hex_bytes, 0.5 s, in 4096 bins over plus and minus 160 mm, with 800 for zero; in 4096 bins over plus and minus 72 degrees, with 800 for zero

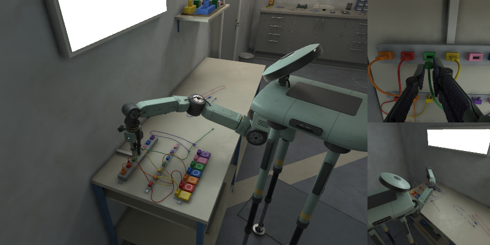R -257 856 960, -3 100 -2, 38 3 92, 14. Base. Camera 1810, 0 57 82, 100 1 0

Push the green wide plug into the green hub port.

85680E85D84E85B7FCF3E800800800
